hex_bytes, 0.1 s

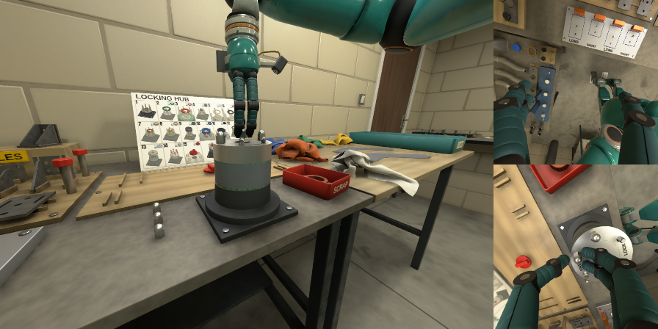R -9 16 338, 0 100 0, 18 0 -98, 17, tips 0 -18 145, 12 16 146, -12 17 147. L -460 -246 -171, 0 100 0, 77 0 64, 126, tips 0 75 145, 12 -74 147, -12 -74 147. Base. Head -40 15. Camera 1017, 0 26 97, 100 0 0

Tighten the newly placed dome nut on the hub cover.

7FE8007FC7FB80553ADD0800800800800800800800800800800800800800800800000800800800800800800800800800800800800800800
